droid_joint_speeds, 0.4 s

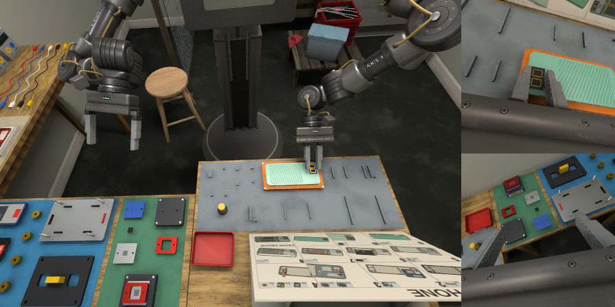R joints 35 47 -49 135 56 -104 -167, 540 -352 226, 74 -19 -64, -24 -97 1, 110. L joints 86 25 -147 115 12 -75 -54, 551 194 35, 82 -4 -57, -5 -100 0, 22. Torso joints 753. Camera 874 -42 675, -52 -3 -85, 5 100 -6

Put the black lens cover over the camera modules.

[0.00, 0.00, 0.00, 0.00, 0.00, 0.00, 0.00, 0.00, 0.00, 0.00, 0.00, 0.00, 0.00, 0.00, 0.00, 0.75, 0.000]
